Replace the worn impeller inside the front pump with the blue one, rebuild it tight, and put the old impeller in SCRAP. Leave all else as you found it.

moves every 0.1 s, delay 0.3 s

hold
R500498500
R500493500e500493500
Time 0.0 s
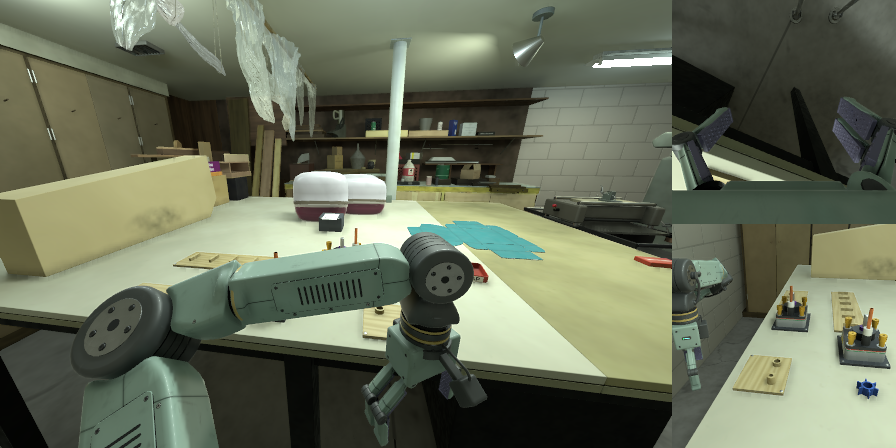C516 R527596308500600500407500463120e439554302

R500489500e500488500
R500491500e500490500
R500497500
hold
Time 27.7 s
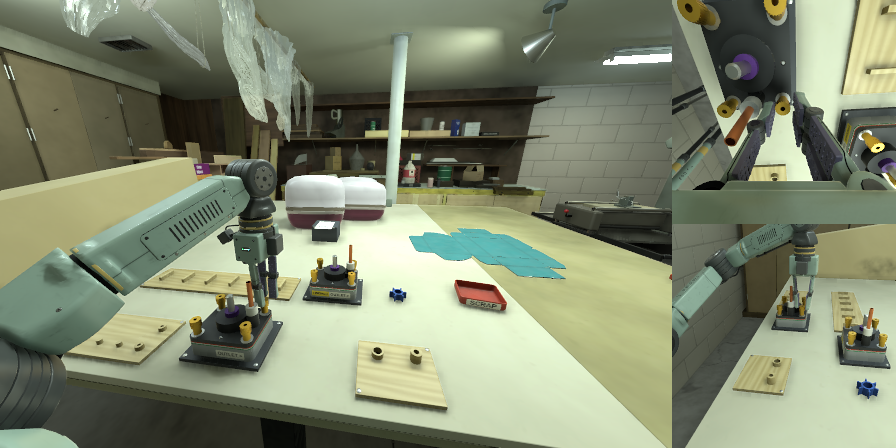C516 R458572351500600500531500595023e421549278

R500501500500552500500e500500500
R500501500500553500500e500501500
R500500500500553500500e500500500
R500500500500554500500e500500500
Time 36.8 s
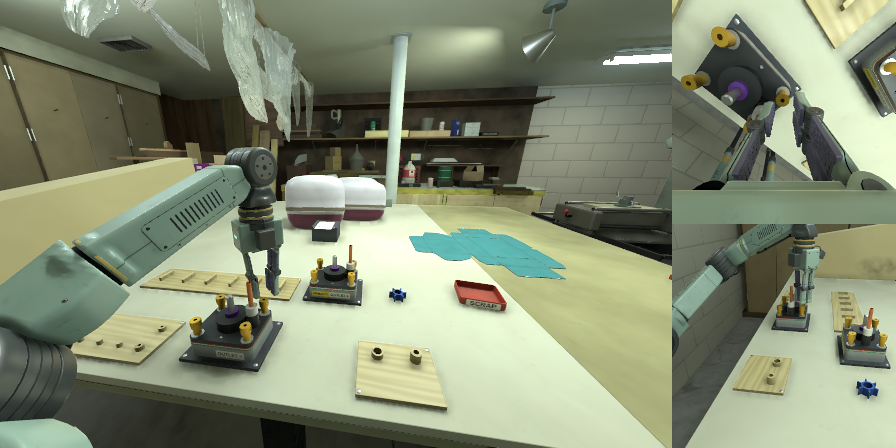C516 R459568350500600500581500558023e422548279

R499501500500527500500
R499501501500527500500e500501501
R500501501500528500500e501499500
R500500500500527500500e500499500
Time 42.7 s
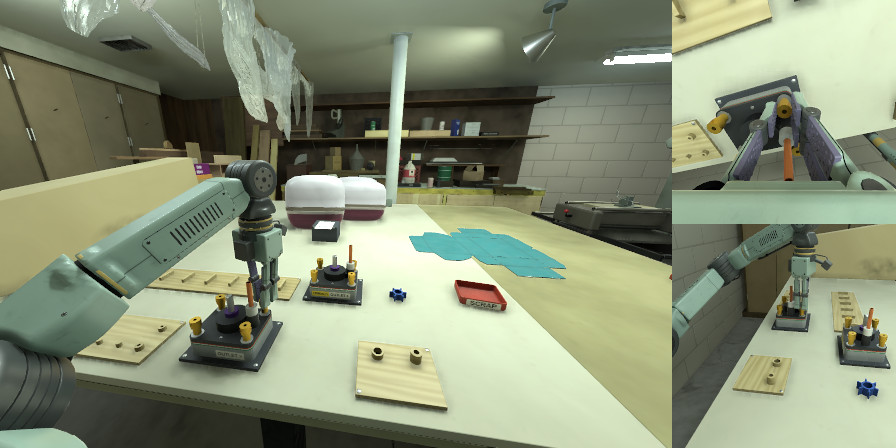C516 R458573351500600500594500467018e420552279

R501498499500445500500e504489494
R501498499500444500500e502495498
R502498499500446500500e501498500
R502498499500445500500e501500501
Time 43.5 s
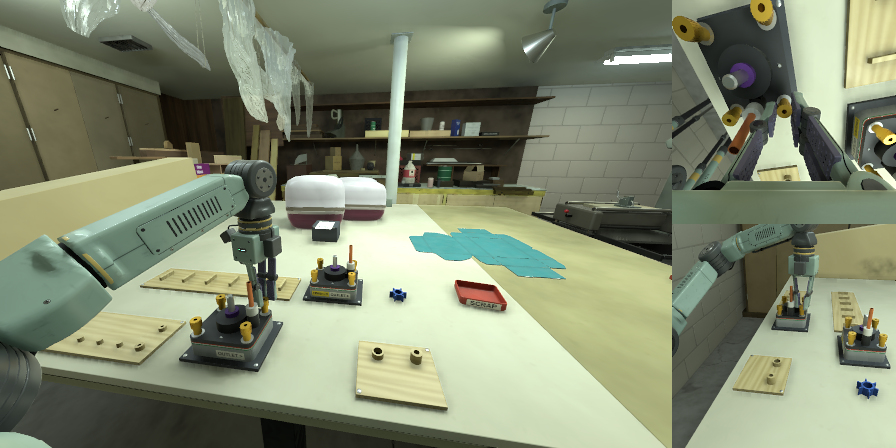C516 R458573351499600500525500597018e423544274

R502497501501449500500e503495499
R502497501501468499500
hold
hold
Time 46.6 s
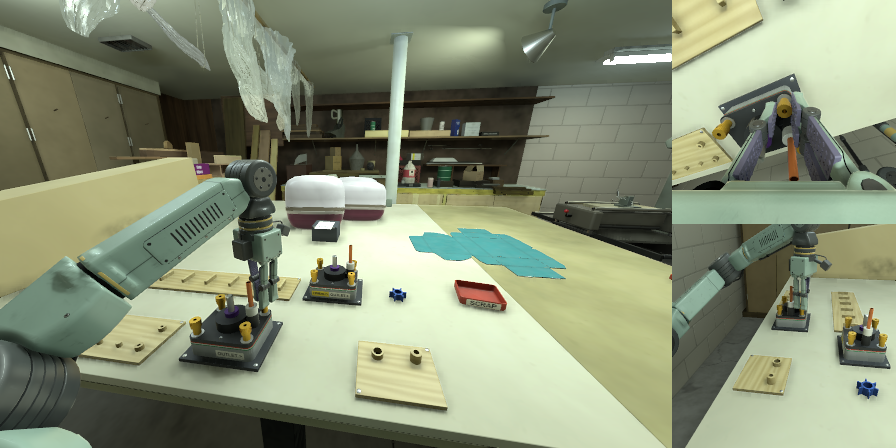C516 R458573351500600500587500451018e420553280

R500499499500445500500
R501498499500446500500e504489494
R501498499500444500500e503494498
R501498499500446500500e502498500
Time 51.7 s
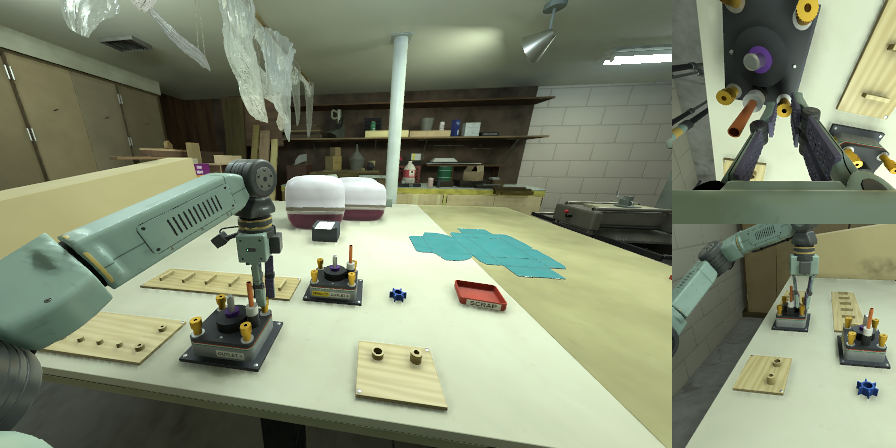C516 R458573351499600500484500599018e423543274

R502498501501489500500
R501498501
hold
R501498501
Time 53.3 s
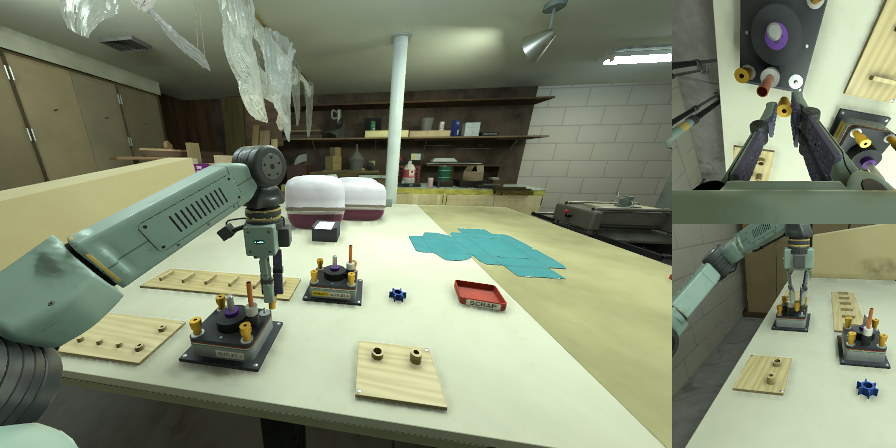C516 R464567346500600500505500600017e422546277

R510504491499545500500e498504501
R508505493500540500500e498505501
R507511494500528499500e496509501
R507518495500517499500e494511500
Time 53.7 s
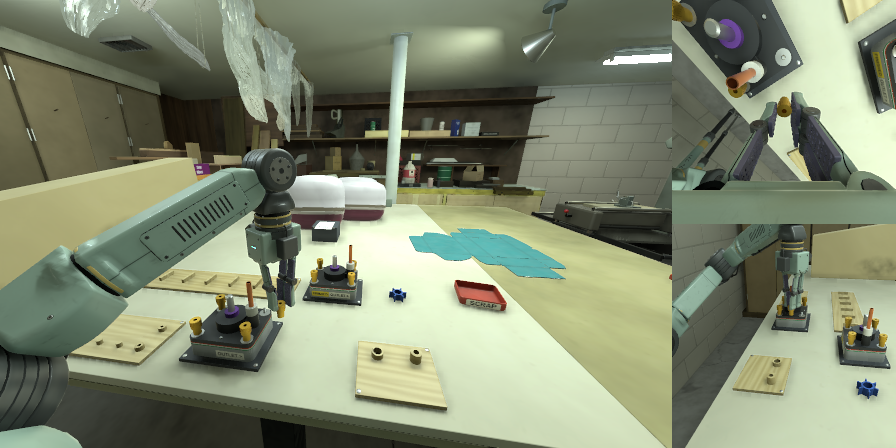C516 R470569341500600500572500570017e421550278

R504524497500507500500e494503493
R501527499e494500489
R500525500e494505493
R500520500
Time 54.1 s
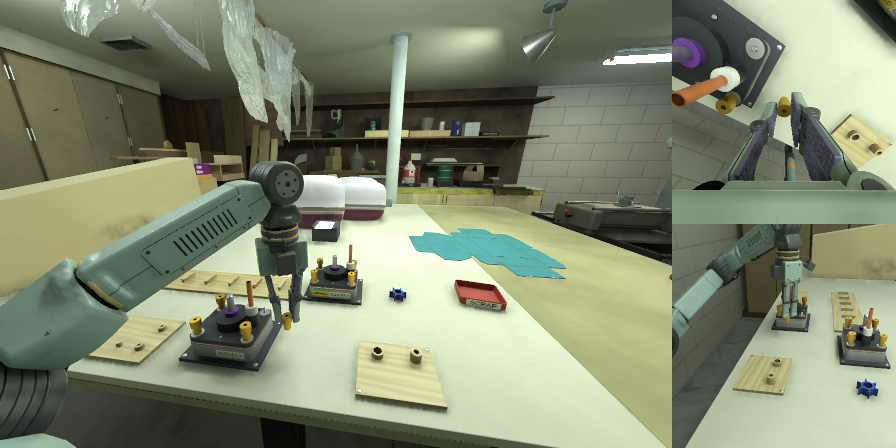C516 R473575338500600500592500539017e419553278

R499511500
hold
hold
hold
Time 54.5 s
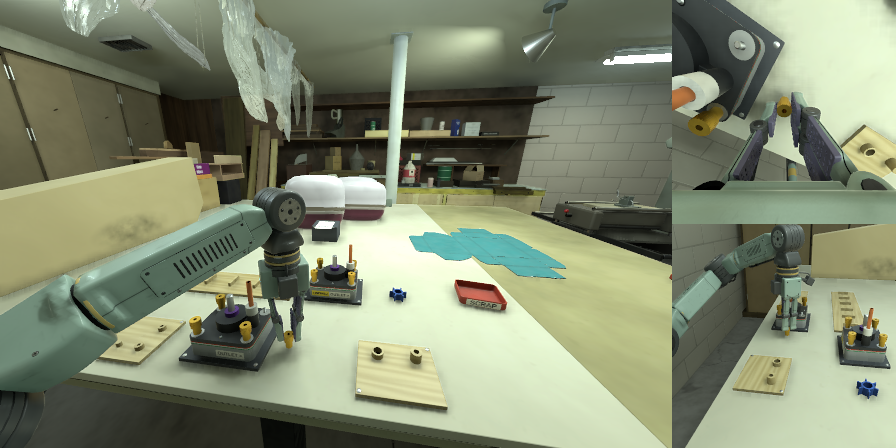C516 R473585338500600500592500539017e417555275

hold
R501501500
R501503500
R500504500
R500500500
hold
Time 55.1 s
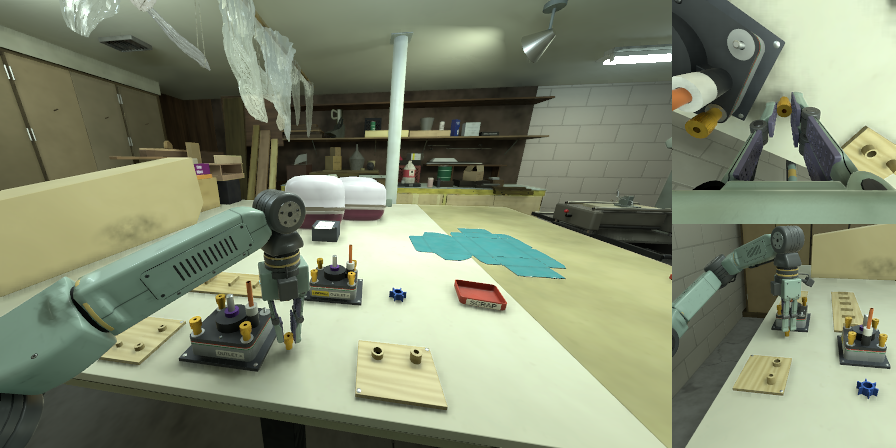C516 R473585338500600500592500539017e416555275

hold
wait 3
R500500500500500500510
R499500500500501500509
hold
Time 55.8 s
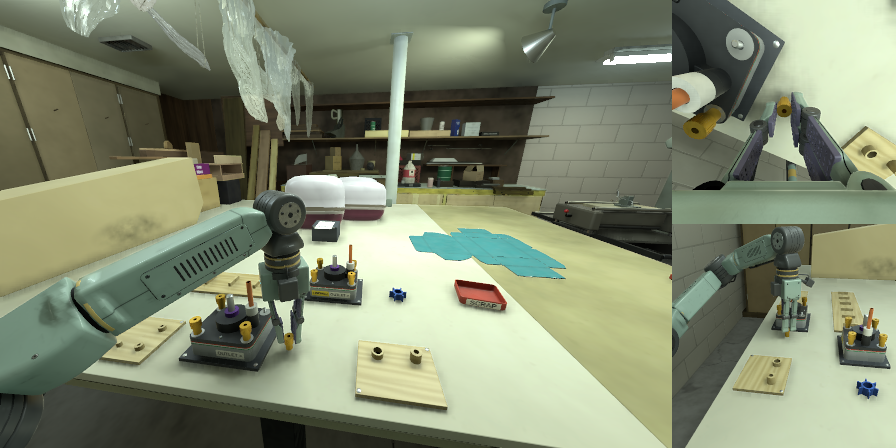C516 R473585338500600500592500539017e416555275

R500500500
hold
hold
R500490500
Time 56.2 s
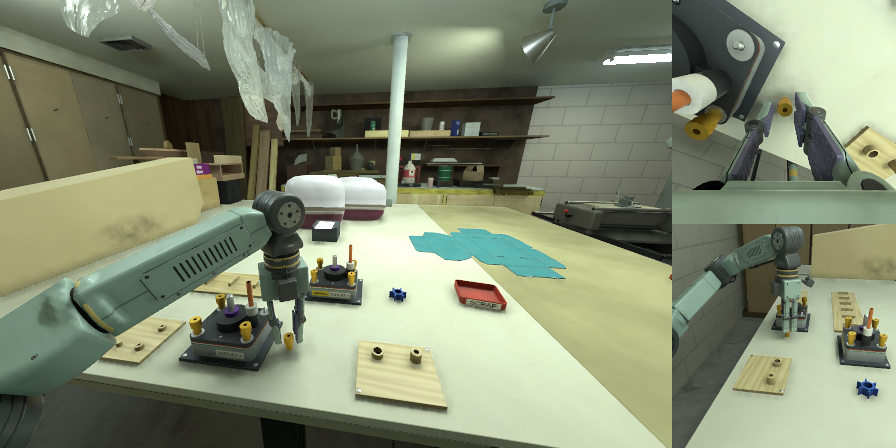C516 R473585338500600500593500538027e416555275

R500481500500501500500
R498479499500508500500
R495484498500517500497
R494490499500528500500e500499499
R495495499500536500500e500500500
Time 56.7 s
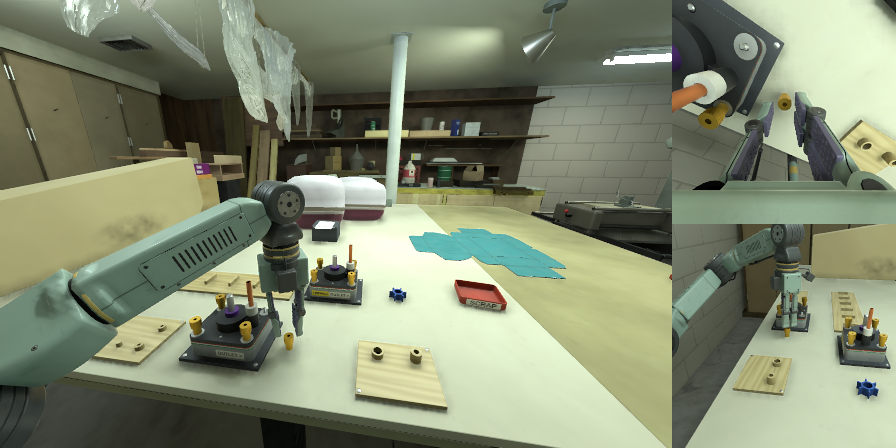C516 R473580338500600500593500536027e417553275

R496495498500541500500e500498497
R494495498500546500500e499499497
R493494497500548500500e499498496
R493494497500548500500e500495494
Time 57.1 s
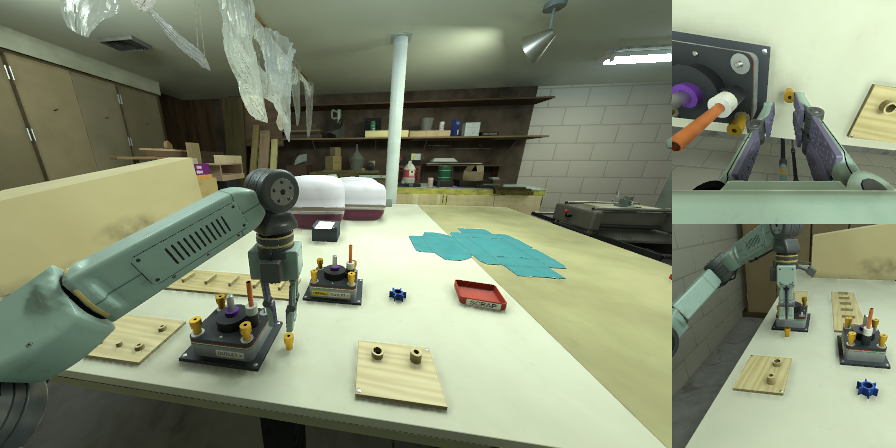C516 R471576338500600500600500491024e417553275

R493494498500547500500e499500498
R493494498500547500500e498504501
R493495498500548500500e499500498
R493494497500547501500e500495494
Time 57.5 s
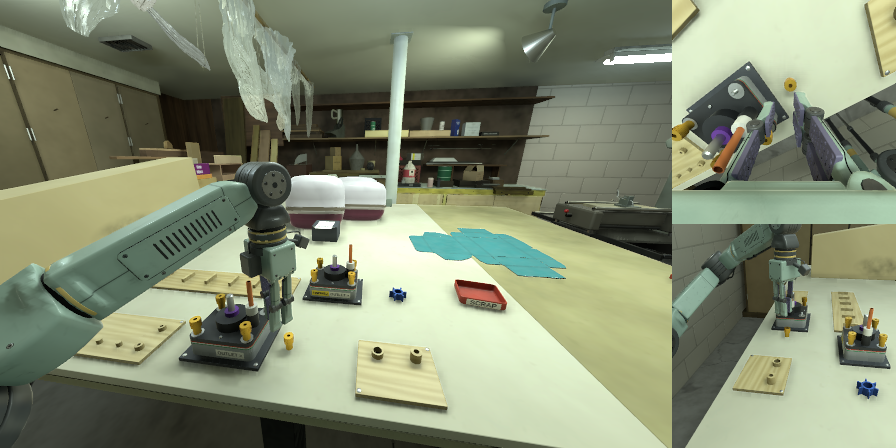C516 R468573336500600500569500428024e417552273

R493493497500548500500e500494492
R493494497500548500500e500494492
R493494498500548500500e500494492
R493494498500547500500e500494493
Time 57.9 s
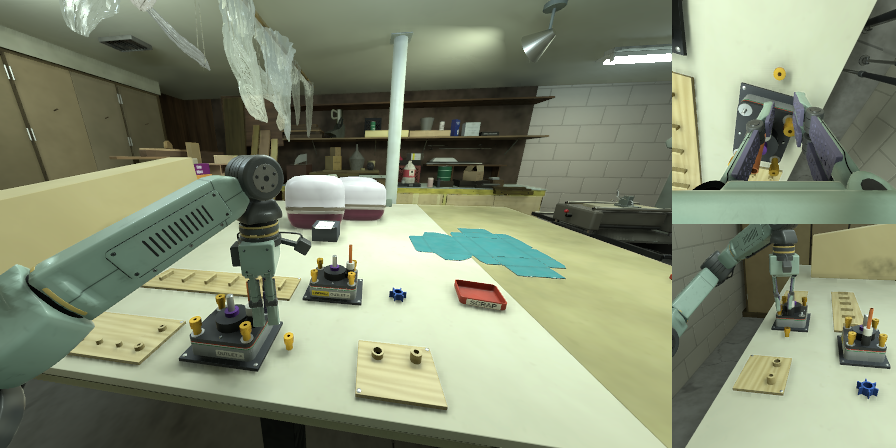C516 R464571335500600500504500400024e417552272

R495496498500543500500e500496495
R497497498500540500500e500497496
R496497499500538500500e500497496
R495498498500536500500e500497495
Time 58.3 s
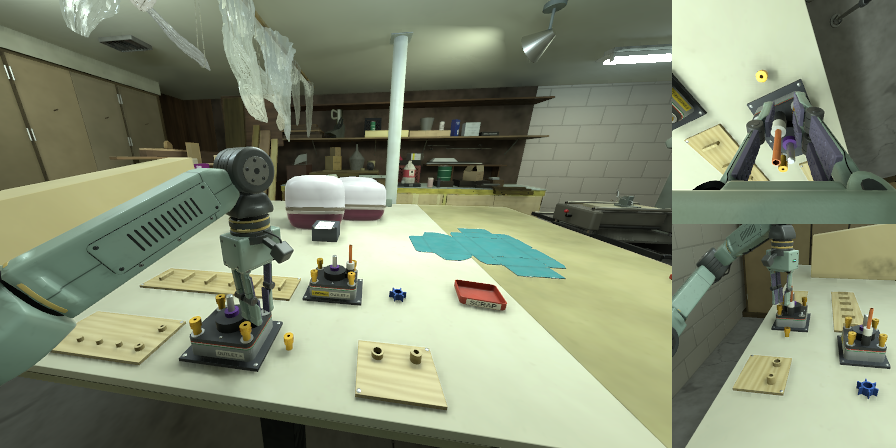C516 R461568334500600500438500422024e416550269

R493499497500534500500e499498494
R492499497500533500500e498499493
R492500498500532500500e498500494
R494502498500530500500e497503496
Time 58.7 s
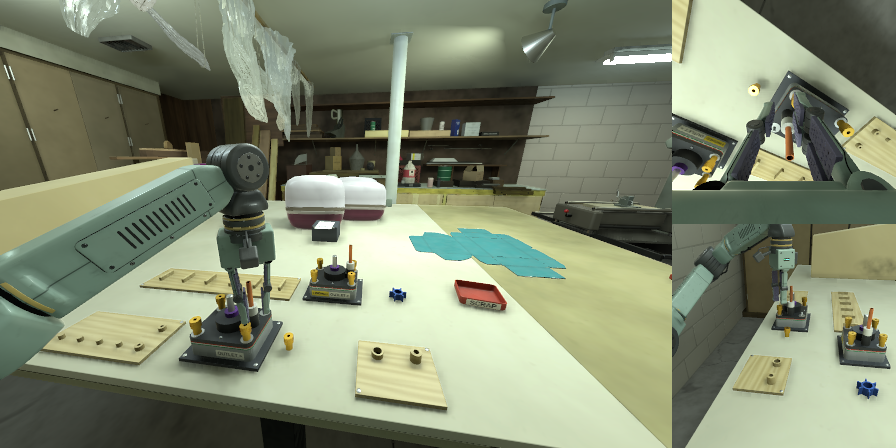C516 R459567334500600500406500467024e416548267

R496503498500527500500e497503497
R497504499500523500500e497503496
R497507499500515500500
R498510499500507500500
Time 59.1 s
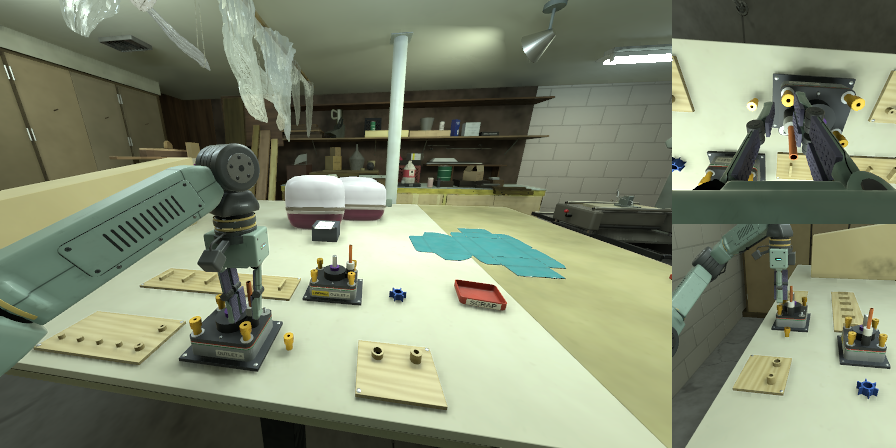C516 R456567332500600500401500514024e415549264

R498512500
R499512500
R500508500
hold
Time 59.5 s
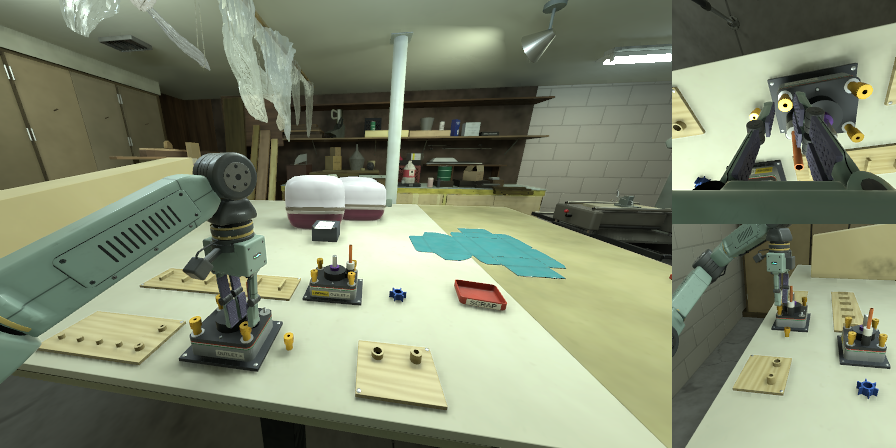C516 R455571332500600500406501533024e414551264

hold
hold
R500500500500500500485
R500500500500497501500
R501499501500479501500
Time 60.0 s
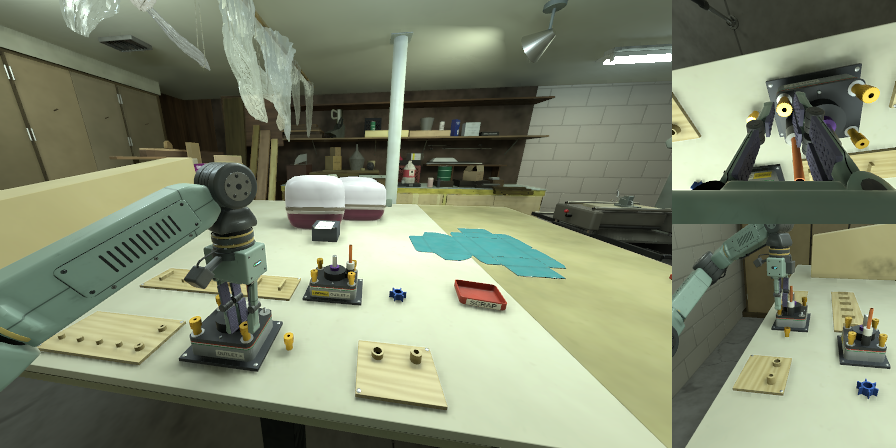C516 R455574332500600500406500533024e413553263

R501499501500459500500e507479485
R501499501500450500500
R500499501500448500500e507483488
R501499501501449500500e503493494
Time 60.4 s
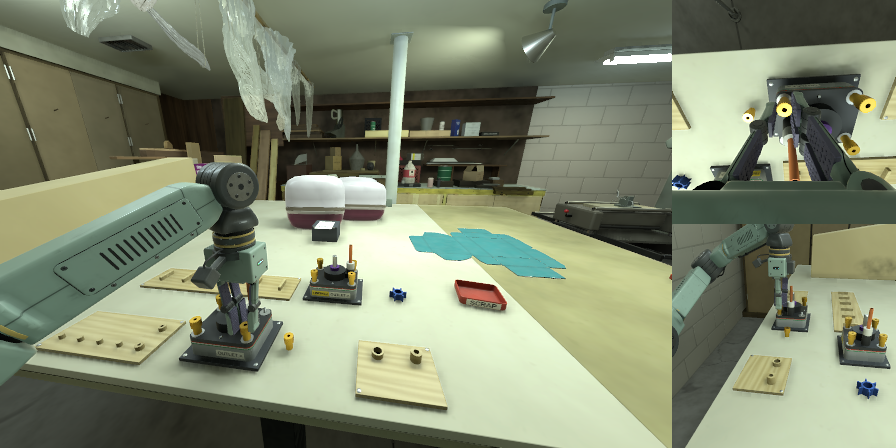C516 R455574332500600500401500512018e413551263

R501499501501449500500e501498498
R501499501500449500500e499502501
R501499501500448500500e498504503
R501499501500450500500e501499499
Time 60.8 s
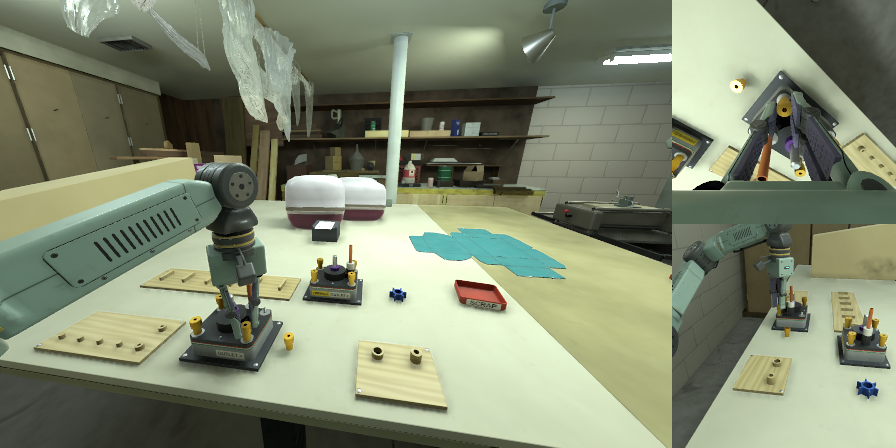C516 R455574332500600500421500439017e416544257

R501499501500449500500e501498499
R501499501501449500500e499501501
R501499501501449500500e500501501
R501499501500449500500e501500500
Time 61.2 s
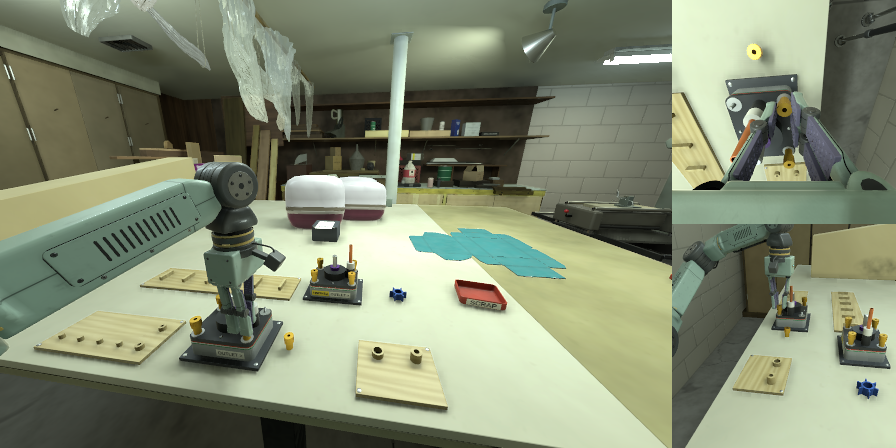C516 R455573332500600500487499401017e416544257

R501499501501450500500e501499500
R501499501501449500500e500498499
R501499501501449500500e500499500
R501499502501448500500e499502502
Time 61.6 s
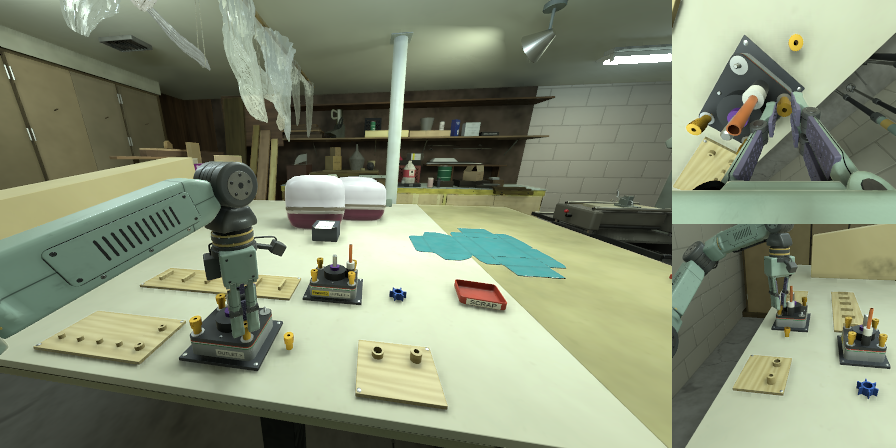C516 R455573332500600499560500420017e416544257

R501499502501449500505e500500501
R501499502501450501500e501498500
R501499502500453501500e502497499
R501499502500470500500
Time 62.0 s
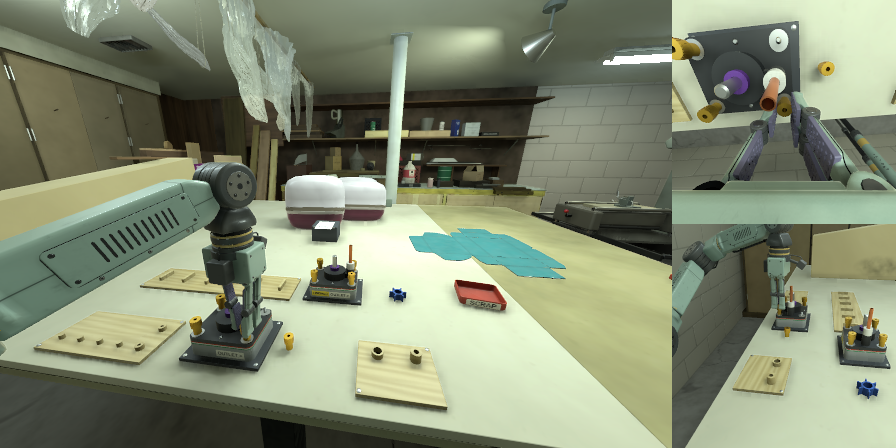C516 R455574332500600499599500486017e416544257

R501499502501489500500
hold
hold
R500500500500500500500
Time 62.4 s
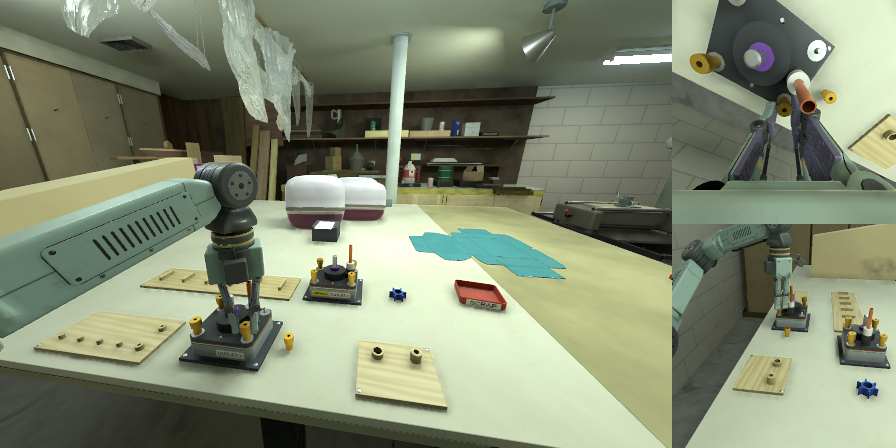C516 R455574332500600499592501539018e417543257

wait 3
R501500501500502500510
R501499501501507500506
R501499501501525500500
R500500500500544500500
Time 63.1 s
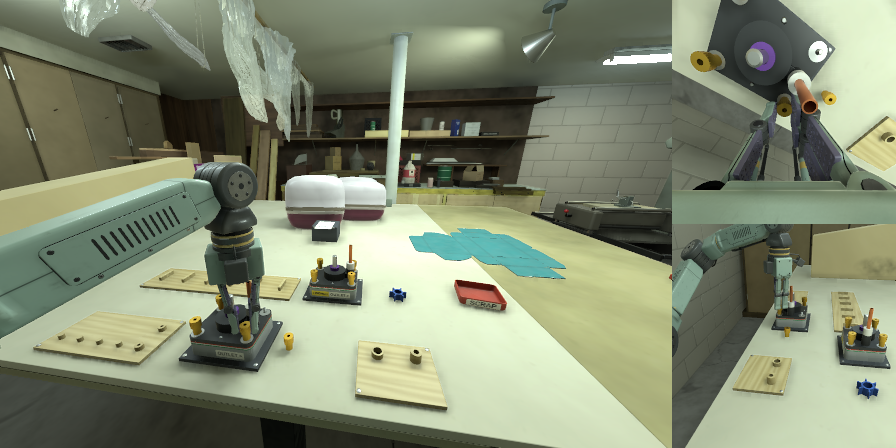C516 R455574332500600499592501540018e417542256

R500501500500553500500
R500501500500552500500e494517512
R500500500499553500500e498507506
R500499500499553500500e500501502
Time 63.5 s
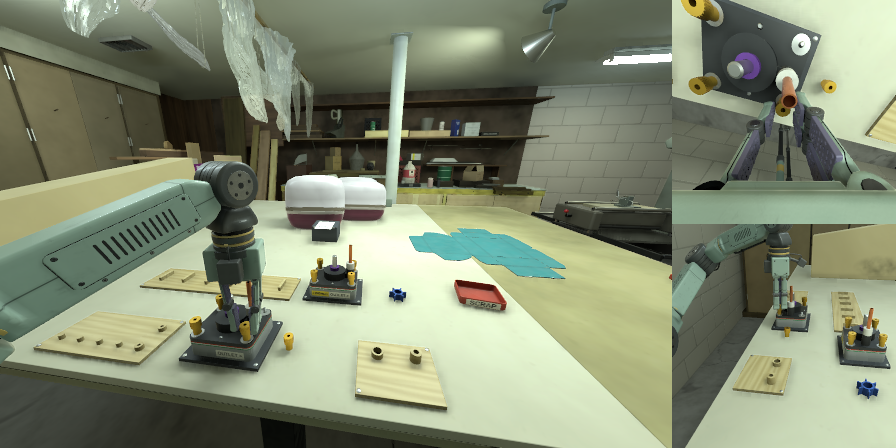C516 R455573332500600500600500504024e414547260

R500500500500554500500e500500500
R500500500500554500500e500501500
R500500500500553500500e500501500
R500500500500554500500e500498498
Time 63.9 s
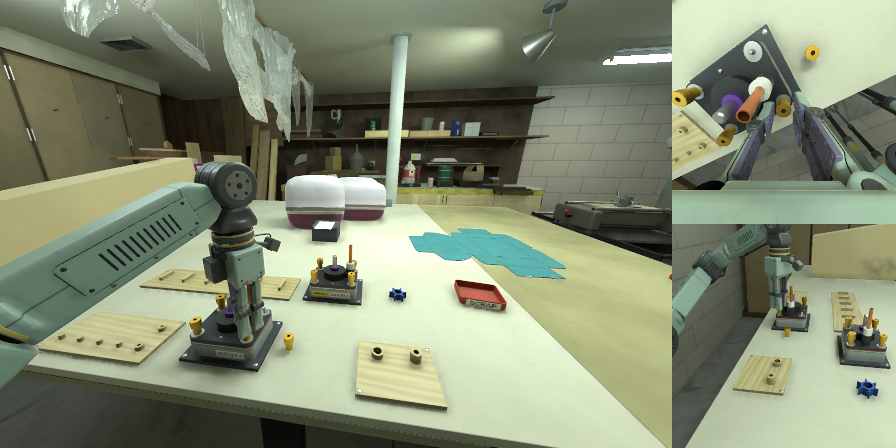C516 R455573332500600500572500430024e413552263

R500500500500554500500e500497497
R500500500500554500500e499502501
R500500500500553500500e500502501
R500500500500554500500e500499499
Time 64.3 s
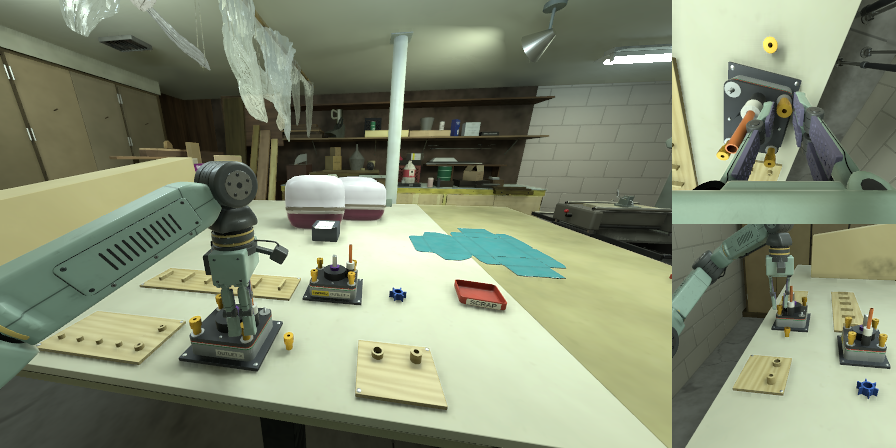C516 R455573332500600500499500400024e413552263

R500500500500554500500e500499500
R500500500500554500500e500500500
R500501500500554500500e498508505
R500500500500550500490e498508506
